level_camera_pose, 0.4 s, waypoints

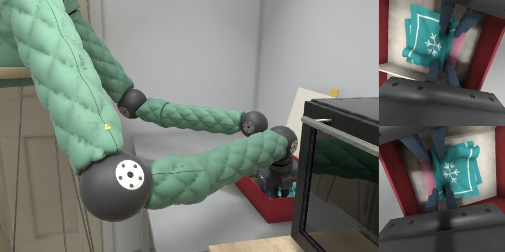R 277 472 918, 15 95 28, 95 -21 21, 18. L 261 471 996, 25 95 -19, -95 21 -21, 18. Base. Camera 506, 0 26 97, 100 -1 0
R569618480515595528595479521018 L565618499525595481405521479018 B500500500

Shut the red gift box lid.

R569617479 L565617499525595481404520479018
